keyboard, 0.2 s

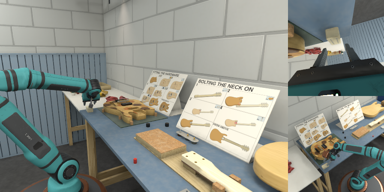R -385 342 1301, -34 63 70, -90 0 -44, 58. Camera 405, 0 22 98, 100 0 0

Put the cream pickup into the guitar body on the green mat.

> a3 f12 w6
